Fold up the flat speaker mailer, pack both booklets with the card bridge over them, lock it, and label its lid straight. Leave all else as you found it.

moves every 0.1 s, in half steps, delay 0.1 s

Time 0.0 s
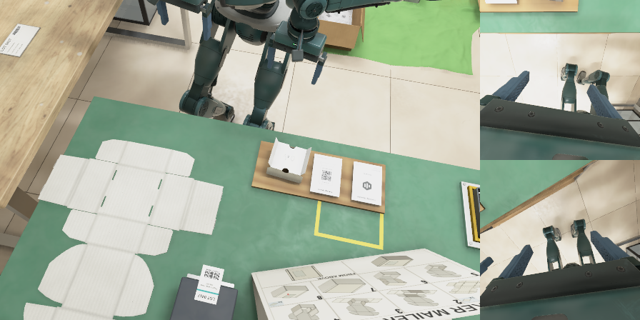C562 R472658427500600500409500542110e408624462 L539672406499600500409499542110e612617426

hold
R500494500 L500494500
R500482500e500482500 L500482500e500482500
R500466500e500464500 L500466500e500464500
R500452500e500452500 L500452500e500454500
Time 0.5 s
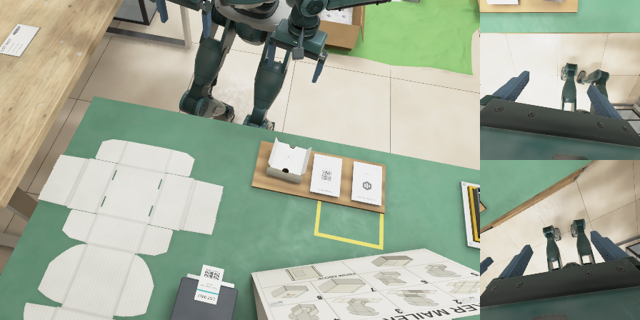C562 R472656427500600500409500542110e408623462 L539669406499600500409499543110e612616426

R500446500e502452501 L500446500e499452502
R500452500e502456501 L500452500e499456502
R500458500e500460500 L500458500e500460500
R500460500e500460500 L500462500e500460500
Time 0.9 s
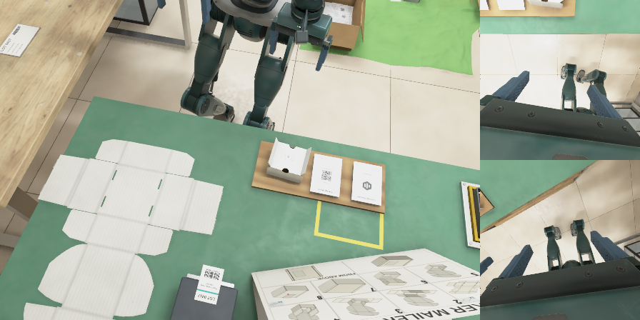C562 R472645427500600500409500542110e409613462 L539659406499600499410499543110e612606426

R500462500e500460500 L500462500e500460500
R500474500e498466499 L500472500e501464498
R500490500 Le502480496
hold
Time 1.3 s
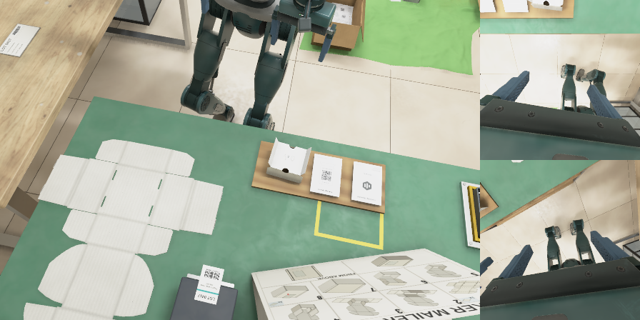C562 R472638427500600500409500542110e408605462 L539652406499600500409499542110e612598426

hold
hold
hold
B502500501
B510498507
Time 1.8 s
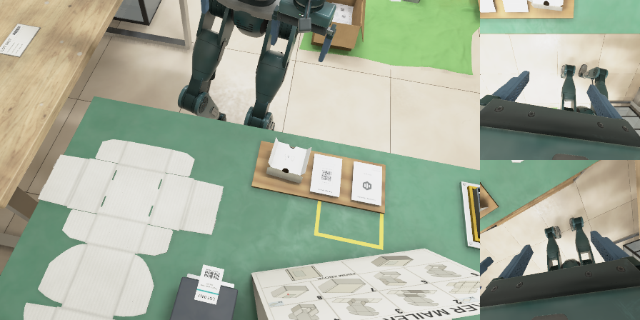C562 R472639427500600500409500542110e408604462 L539652406499600500409499542110e612597426

B525496518
B540494529
B551493536
B558492540
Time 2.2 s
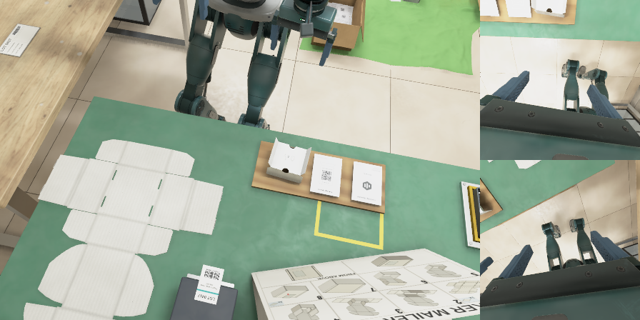C562 R471638418500600500408500538110e405604449 L539652400499600499408499538110e611597423

B559492541
B553493538
B544494532
B531496522
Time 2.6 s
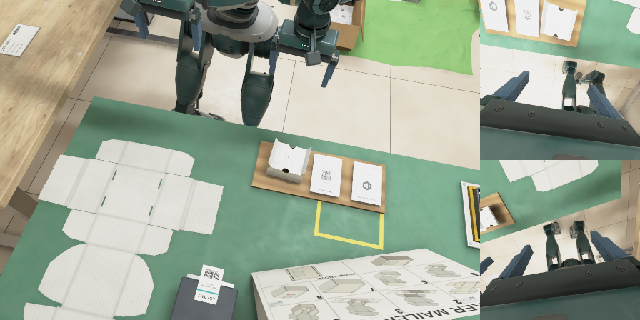C562 R468639390500600500403500526110e399604411 L538652381499600500403499526110e606597413

B516498512
hold
hold
hold
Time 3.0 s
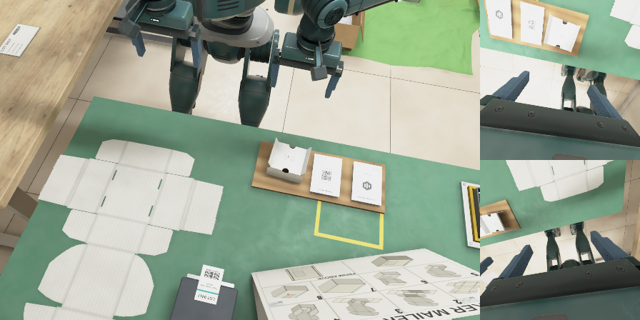C562 R469639384500600500403500523110e399604405 L539652377499600500403499523110e606597412

hold
hold
hold
hold
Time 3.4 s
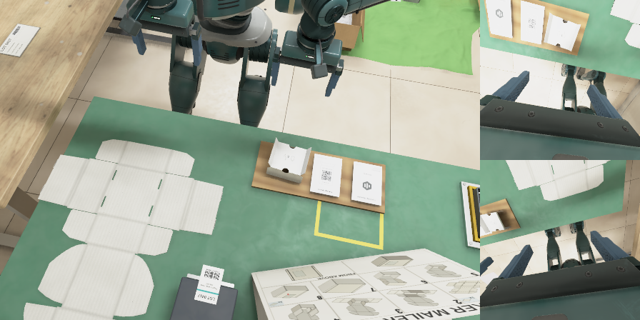C562 R469639384500600500403500523110e399604405 L539652377499600499403499523110e606597412

hold
L495500502502496505500
L488502508504490511500
L481502513507486519500e508508510
L472500518511480525500e513512515
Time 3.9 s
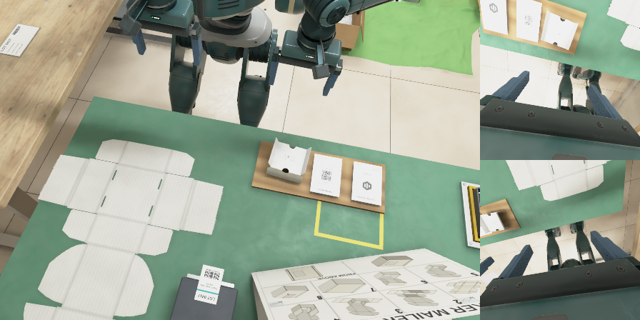C562 R469639384500600500403500523110e399604405 L537653378494600501402494518110e607598412

L462496520515474533500e516518518
L452492522519468540500e518524519
L442482520525462547500e520530518
L434470520531456552500e522536519
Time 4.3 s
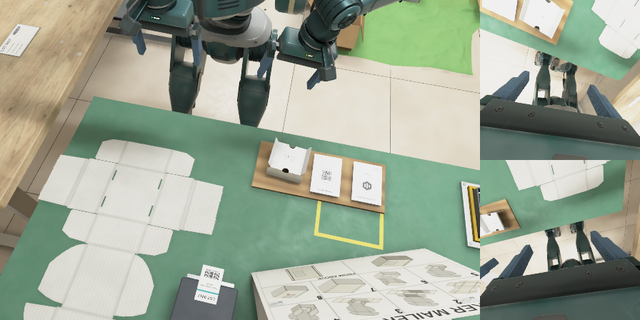C562 R469639384500600500403500523110e399604405 L528651382468594509405468497110e610602416

L432456515537452559500e524542524
L430442510544450562500e524552520
L429424501554446569500e519558515
L434410490562446570500e517562512
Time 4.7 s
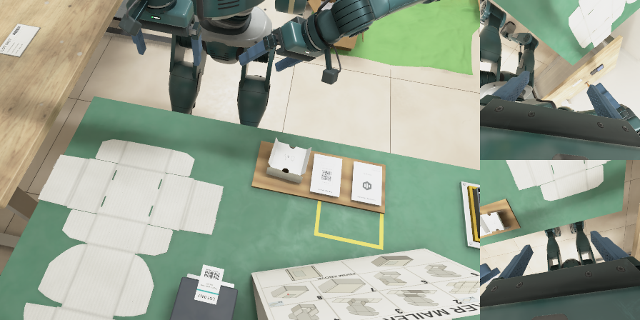C562 R469638384500600500403500523110e399604405 L514641385427567514436440453110e614610420

L445396475572448573500e515568507
L460390462585452574500e508574497
L476390447597456576500e505576494
L489402433606462575500e497578483
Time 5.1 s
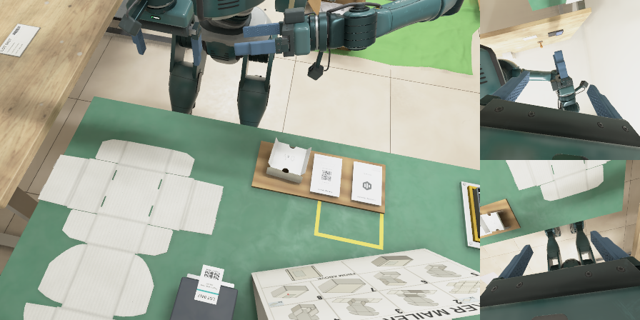C562 R469638384500600500403500523110e399604405 L504619379401513504491462408110e617623421

L498422422614470572500e490580478
L500442410628478572500e483580466
L499474403627484563500
L497510395614484548500
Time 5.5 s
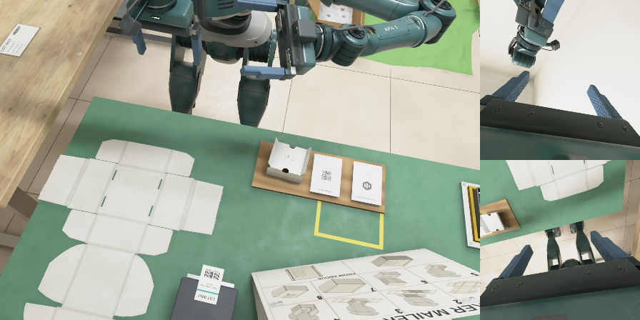C562 R469639384500600500403500523110e399604405 L504604362408471475509547412110e615639417

L500536385604480537500
L500558385598476525500e470534455
L495578401594478517500
L487598423592480509500
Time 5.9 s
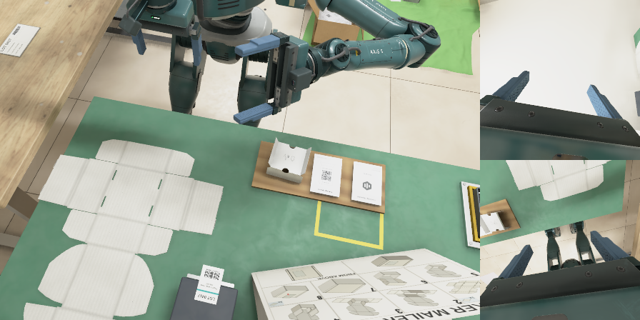C562 R469638384500600500403500523110e399604405 L503613339421480442498595470110e609648407

L479610446591482502500
L475614469588484494500e464502453
L476616489583486487500e466492454
L481614509577488480500e465494457
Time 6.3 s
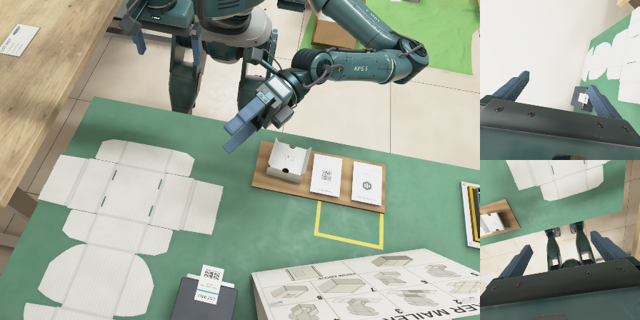C562 R469638384500600500403500523110e399604405 L498636329429522433497594535110e601652397

L487606525571490475500e462492458
L491594538566492471500e462486458
L498584547562492467500e463486461
L505570555555494466500e466480464
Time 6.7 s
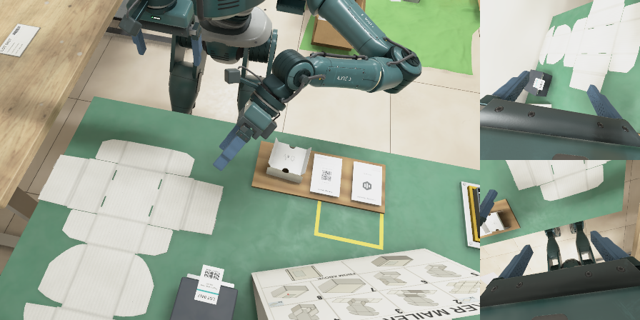C562 R469639384500600500403500523110e399604405 L495658335441564451507564576110e594650388

L513558559550496463500e467478467
L521546556544496463500e469478471
L523534555537496462500e470476473
L528524550532498464500
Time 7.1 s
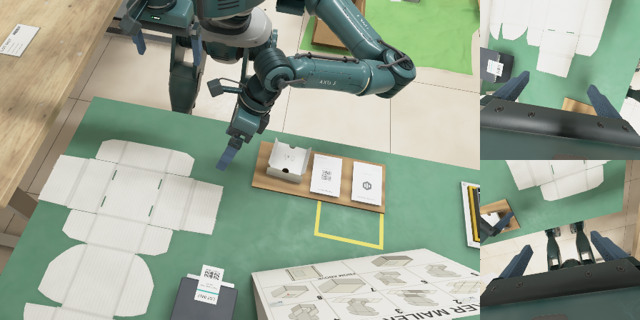C562 R469639384500600500403500523110e399604405 L498669347463590477516531594110e587645382

L527514546527500466500
L528508539523500469500
L527502532520498472500e481478485
L525500527516498474500
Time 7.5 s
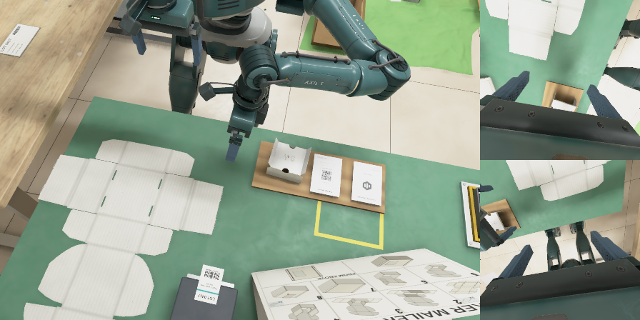C562 R469639384500600500403500523110e399604405 L504672356486599495520508598110e582642377

L521498521512500479500
L515496516507502485500
L509498509504500491500
L505500504503500495500
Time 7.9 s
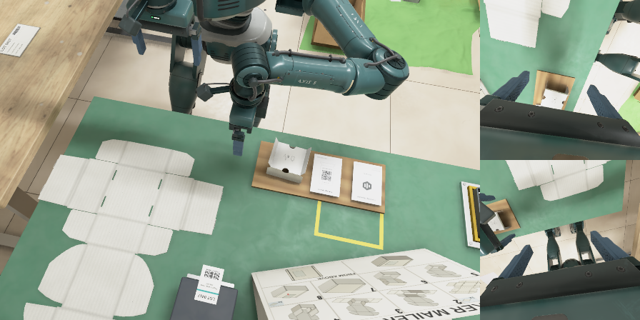C562 R469638384500600500403500523110e399605405 L508671360499600502520498598110e579639375

L502500501
hold
hold
R478532472495500491460e464504516 L500500500500500500460
R456564442491500481460e433530526 L500500500500500500460
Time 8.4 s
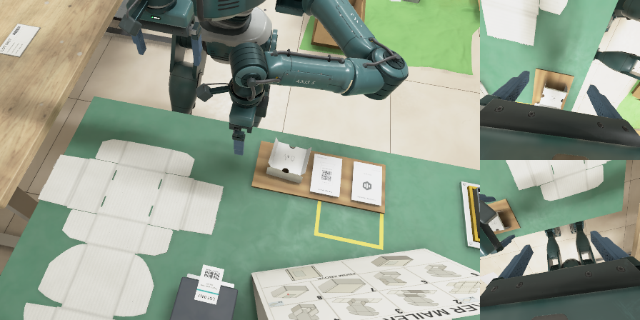C562 R469639384500600500403500523110e399605405 L508671361501600503520497598110e578639375

R443578432489502475460 L498500499500500500460
R446580431487502476460 L493504501500500500460
R448578432487502476460e441582528 L459520512500500500460e474486486
R446578431488502477460e449582529 L419538522500500500460e438476472
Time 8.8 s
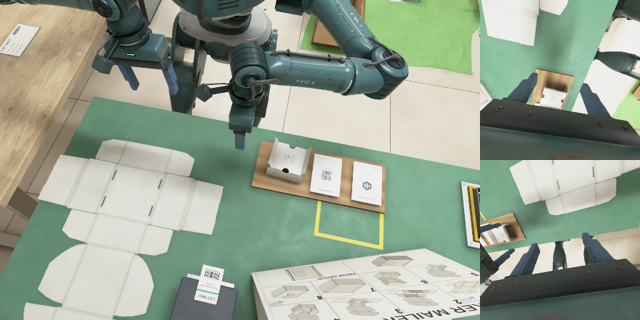C562 R458655369518598491404519523073e382619412 L507672361501600503520497598072e576637374

R442580429487502476460 L397544528500500500460e420484468
R444578430487500476460 L395546527502500501460
R448576432487500476460 L399546528502500501460
R446576431487502476460 L396548529500500500460
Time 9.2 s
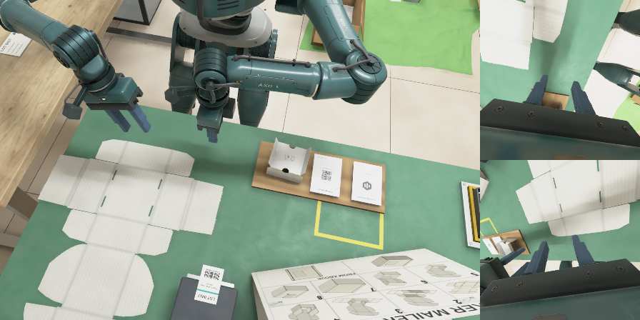C562 R448670356533593484409535521041e376631417 L489680366501600504520496598041e563636369

R446578431487502476500 L396546529
R446578431487502476500 L397546528499500502500
R448576432488502477500 L398546526
R452570436488502479500 L404544526
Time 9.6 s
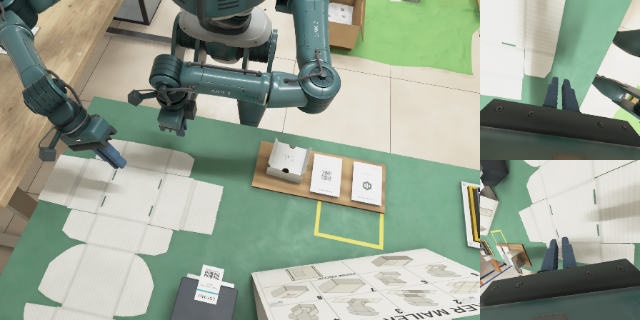C562 R435689340550583475418554518000e374646421 L464692372502600504520496598000e536643368

R471544458491502487500 L440528516
R490516484 L478510505
hold
L502498501
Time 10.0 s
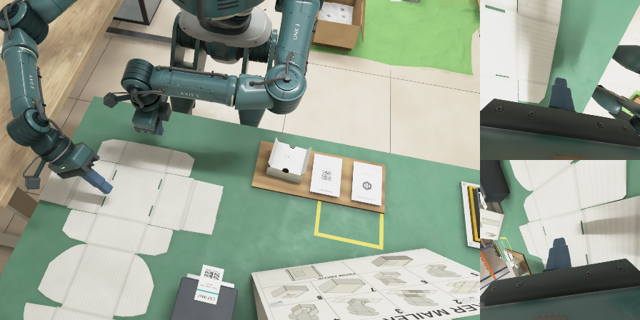C562 R429697333556578471423562515000e376651421 L454696375501600504520496598000e528645369

hold
hold
R511530494 L487530499500498500500e491510505
R518558490500498500500 L475558497e478520510
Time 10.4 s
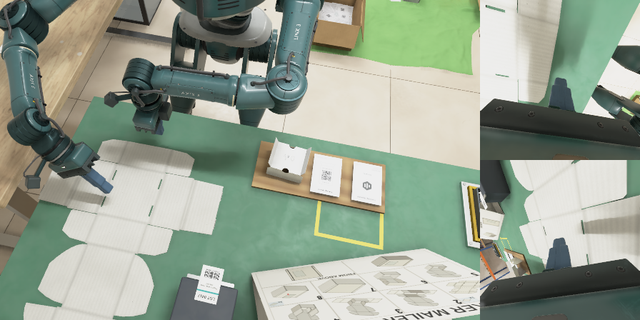C562 R429696333556578470423561516000e376651421 L454696375501600504520496598000e528645369

R514558493 L479554497
R503534497 L493528497
R500522500500500500500 L499516497
R500522500 L499516497
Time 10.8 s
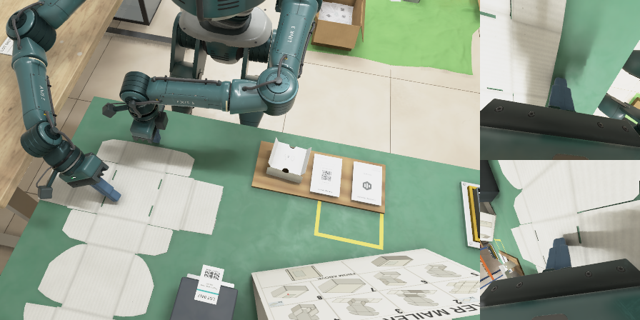C562 R432706331556578471423561515000e379655419 L450706374501600504519496598000e525648371

R500520500 L498510490
L499504484
hold
L498498495
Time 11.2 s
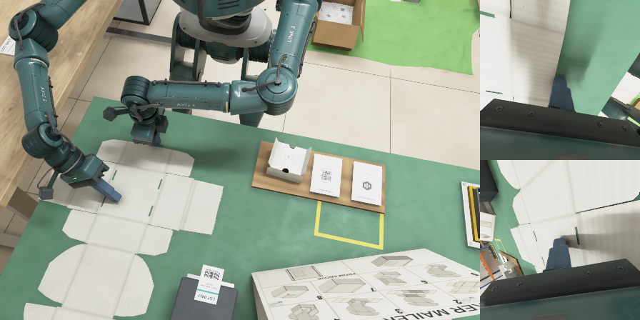C562 R432707331557577471423562515000e380656419 L450708373501600503519496598000e524649371

L498490495
L498480495
L497472492
L497466488
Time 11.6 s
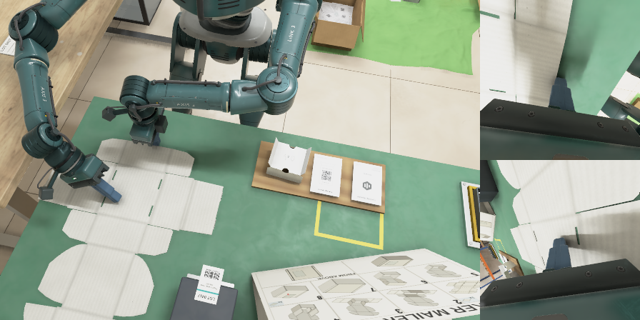C562 R432707331557577471423562515000e380656419 L450705372501600504519496598000e524649371

L496464485
L496466480
L496472480
L496478485
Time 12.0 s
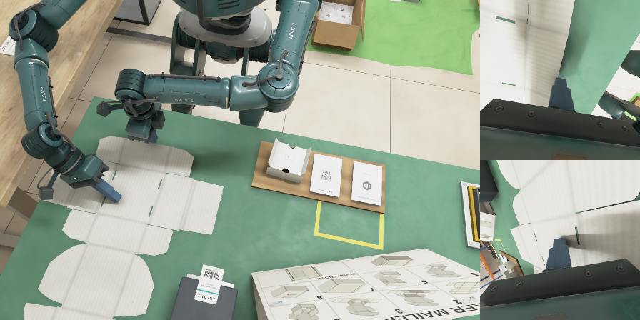C562 R432707331557577471423562515000e380656419 L450698369501600504519496598000e524644370

L500486500
L504496515
L505524527
L505548528
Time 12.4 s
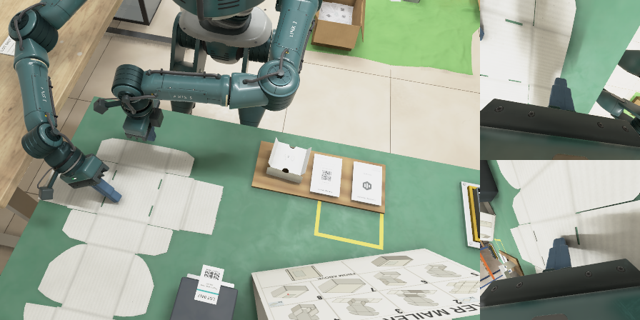C562 R432707331557577471423562515000e380656419 L450695370501600503519497598000e524644370

L503554517
L500546500e503514503
L498528490
L497510488
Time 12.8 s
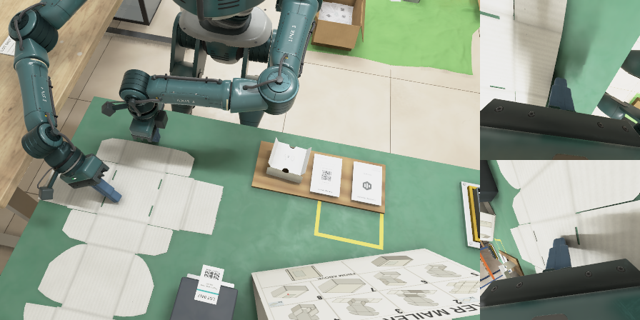C562 R432707331557577471423562515000e380656419 L450705373501600503519496598000e525648371

L498492486
L498474486
L495464478
L493460468
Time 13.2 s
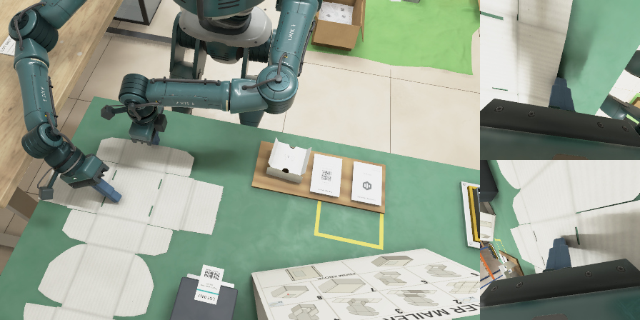C562 R432707331557577471423562515000e380656419 L450703372501600504519496598000e524647370

L491462456
L490464445
L489474422497498507500
L490484416500500515500
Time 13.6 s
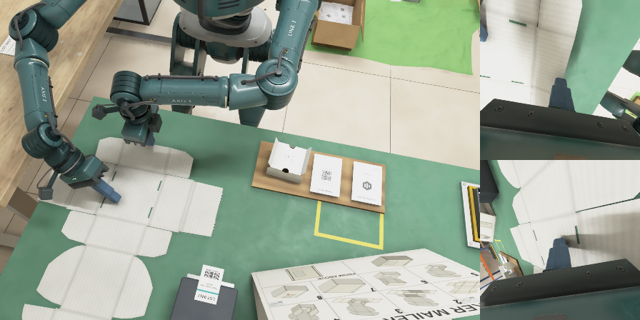C562 R432707331557577470423562515000e380656419 L448694363501600504519496598000e522642370

L495508416498500519500
L498532428498500519500
L497546448499500513500
L497546463499500506500
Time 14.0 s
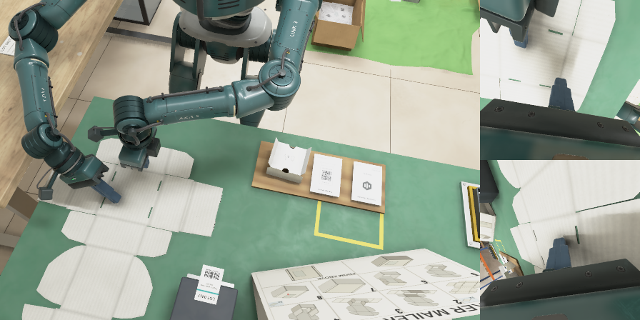C562 R432707331557577470423562515000e380656419 L447696348489599503519499598000e524644370

L496534480
L498524490
L498512495
hold
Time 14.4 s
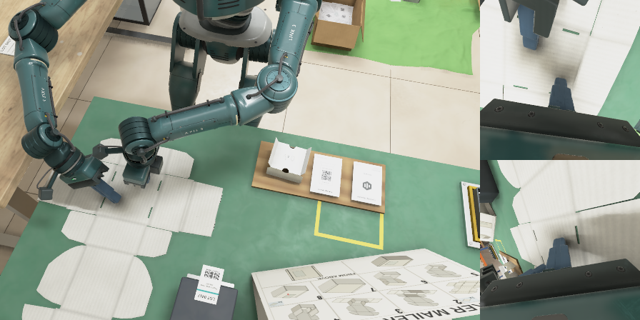C562 R432707331557577470423562515000e380656419 L447703343487599503519500598000e523647371

hold
hold
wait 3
R506518520 L503502517
R511518538 L508502535e525500494
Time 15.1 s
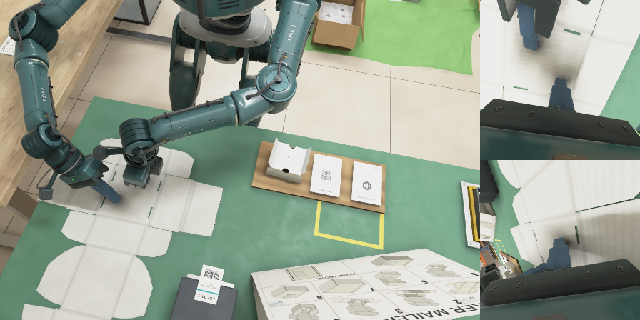C562 R432707331556577470423562515000e380656419 L447704343487599503519500598000e523647371

R517518558504500502500 L515500549e535500492
R517518567 L516498556e534502494
R519518575 L517500563
R521518580 L517502567502502501500
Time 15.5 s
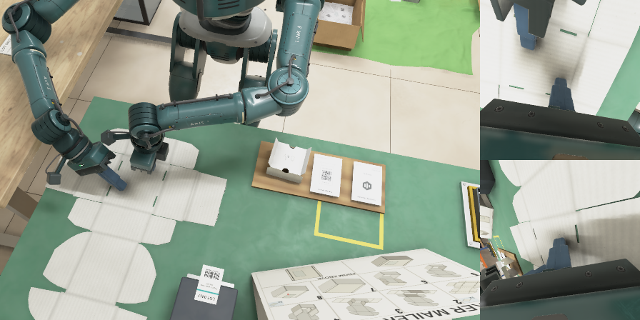C562 R434707341556577469423562515000e374656426 L450703354487599502519500598000e529648369

R522518581 L517502567
R521518580506500501500 L517500567
R520520575e477492536 L516498565
R520518571 L515500559
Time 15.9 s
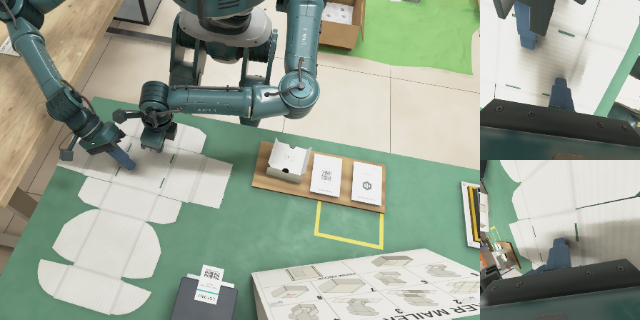C562 R438707355556576468423562515000e368655435 L454704368486599503520500598000e536650369

R518518566505498503500 L512500550
R515520558 L511500543500502500500
R509518537 L507500523
hold
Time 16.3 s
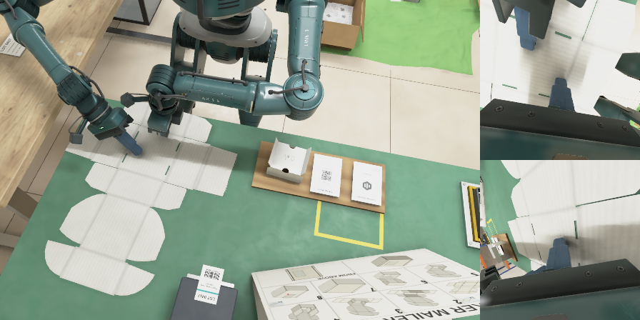C562 R441707365556577468423562515000e364653441 L456704378486599502521500598000e538651369

hold
L500494500501496498500
L502462505500474500500e501478494
L507428508499448502500
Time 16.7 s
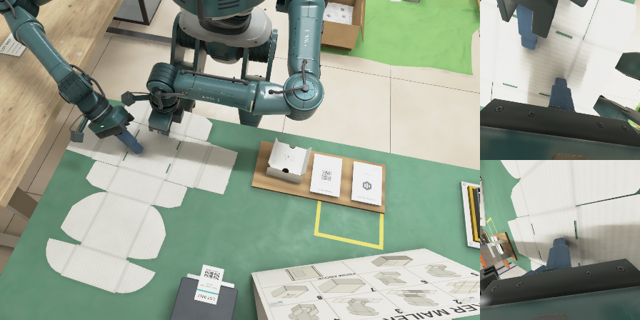C562 R441707366556577468423562515000e363653442 L456703379487599502518500598000e538651369

L515420496497434501500
L523430480498432499500
L532452453498434499500
L542474433498434499500
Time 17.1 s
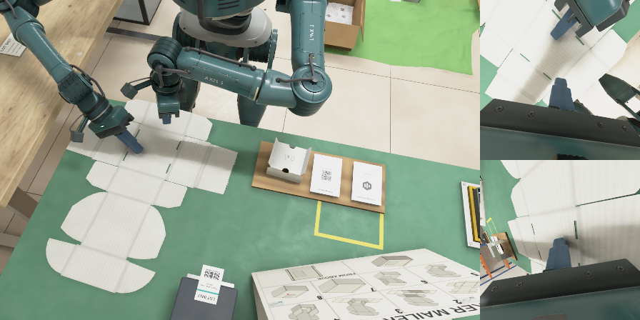C562 R441707366556577468423562515000e363653442 L460687377486599494472502596000e540645367

L542498423498432499500
L539518425498434499500
L536534426498434499500e525508503
L535542424497434501500
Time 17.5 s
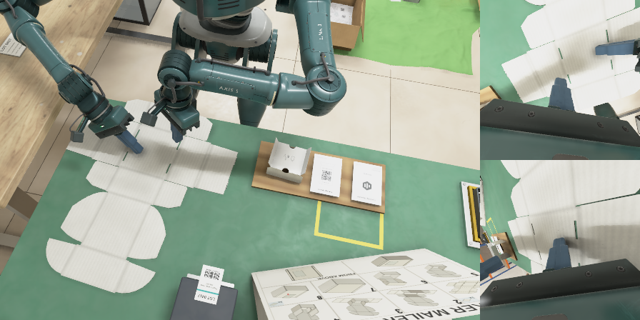C562 R441707366556577468423562515000e363653442 L469687361491599487430503572000e547644367

L535544424497434501500
L533546429497436501500
L527552442498450499500
L519560458498466499500
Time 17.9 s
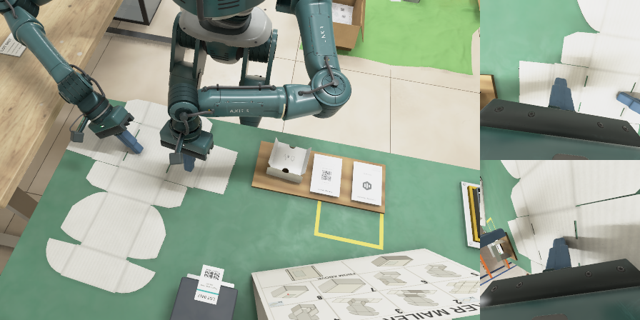C562 R441707366556577468423562515000e363653442 L476697346498599483405503532000e551647368

L511542476498482499500
L503516493
hold
hold
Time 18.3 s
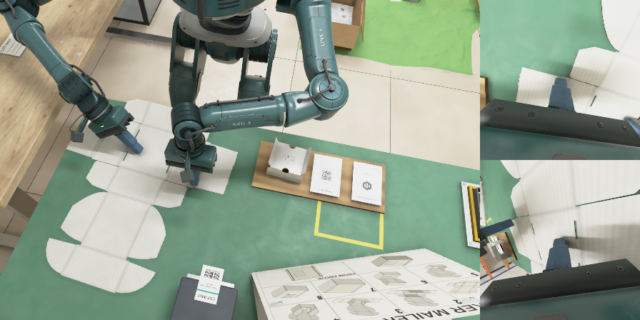C562 R441707366556577468423562515000e363653442 L478704342500598483402504520000e551651369

hold
hold
R503512508506502501500 L494466523503528499500
R502506505506506501500 L490438550506554496500e506466492
R502498501504508502500 L488446569507568494500e503468493
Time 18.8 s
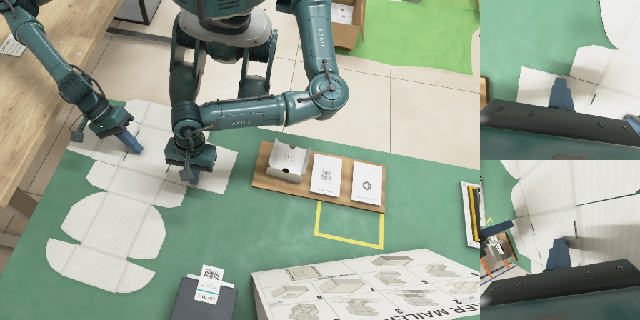C562 R441707366556577468423562516000e363653442 L478702344499599483404504527000e551650369

R500494496502508501500 L486480579507572494500e499488497
R500494487 L482494591509574495500e492496498
R498496481 L481496604509574495500
R498504486 L479494607508572493500
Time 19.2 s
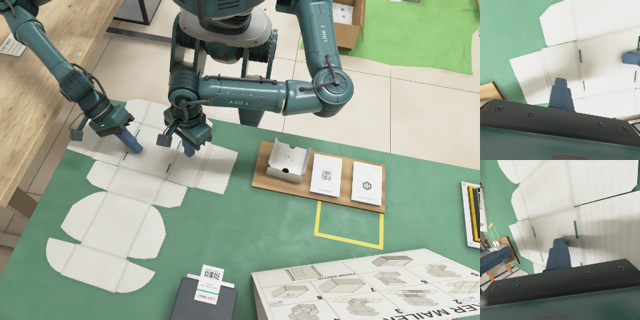C562 R441706365554577467424562521000e364653441 L474694360496599490430504572000e552646368

R498510495500502500500 L481496608508574493500
R500514500 L479496607509574495500
R500516500 L481496604509572495500
R500516500 L482498597509572495500
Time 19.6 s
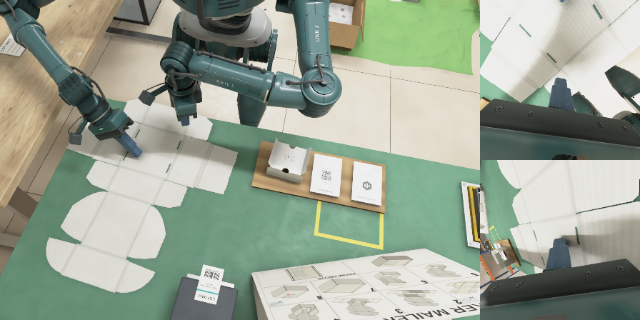C562 R440707363554577466425562521000e364653440 L470693383497600497477502597000e545646368

L480506586509568495500
L475536570506548496500
L471560553503524497500
L480548528503508499500
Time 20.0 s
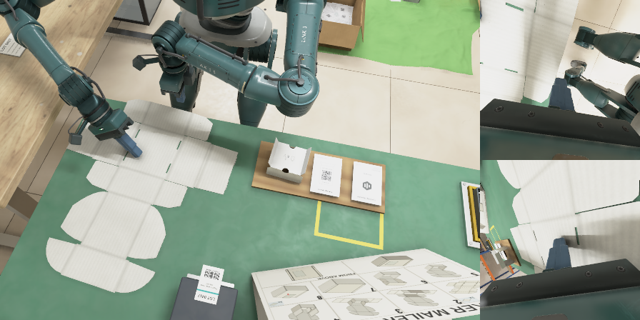C562 R440707363554577466425562521000e364653440 L465696401500600503524497597000e533648369

L491520509
hold
hold
L501510494500500500500
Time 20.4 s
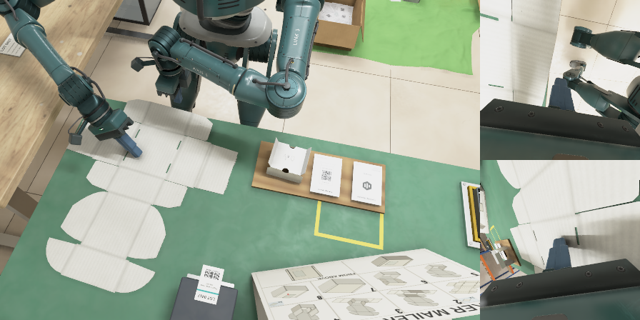C562 R440707363554577466425562521000e364653440 L463702405501600504527496596000e530652370

L500520491
L500524491500502500500
L498524490
L497518483
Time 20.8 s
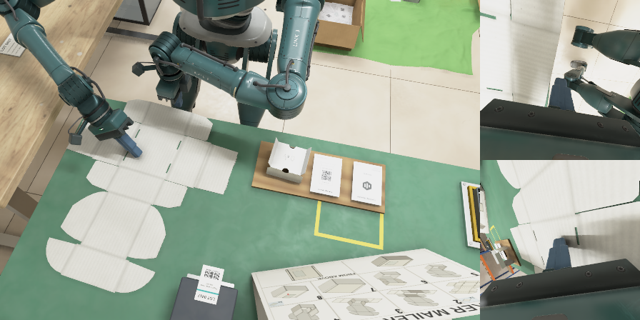C562 R440707363554577466425562521000e364653440 L463706404501600503528496596000e530653371

L494510480
L494502484
L496498489
L496486489
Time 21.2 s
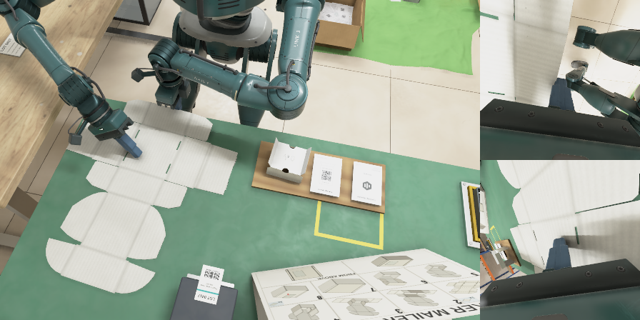C562 R440707363554577466425562521000e364653440 L462708401501600504528496596000e531654371

L495474487e499478493
L492464479
L491460472
L488460459
